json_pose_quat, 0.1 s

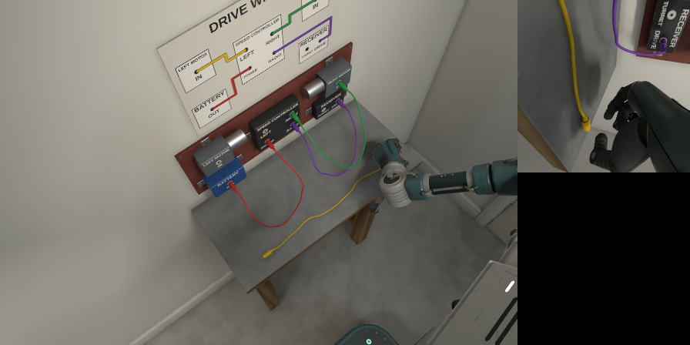R 469 -445 34, 0 -80 -60, 100 0 0, 11, tips 17 29 106, 17 66 108, 6 44 74, -10 40 66, -21 39 59. Base. Camera 180 146 1112, 42 -19 -89, -60 -79 -12
{"arm": {"position": [0.469, -0.445, 0.034], "rotation": [0.317, 0.630, 0.634, -0.317], "gripper": 0.011, "thumb": [0.017, 0.029, 0.106], "index": [0.017, 0.066, 0.108], "middle": [0.006, 0.044, 0.074], "ring": [-0.010, 0.040, 0.066], "little": [-0.021, 0.039, 0.059]}, "base": [0.000, 0.000, 0.000]}

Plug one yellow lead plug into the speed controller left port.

{"arm": {"position": [0.472, -0.453, 0.025], "rotation": [0.315, 0.633, 0.631, -0.319], "gripper": 0.012, "thumb": [0.017, 0.029, 0.107], "middle": [0.007, 0.043, 0.074], "little": [-0.020, 0.039, 0.059]}}
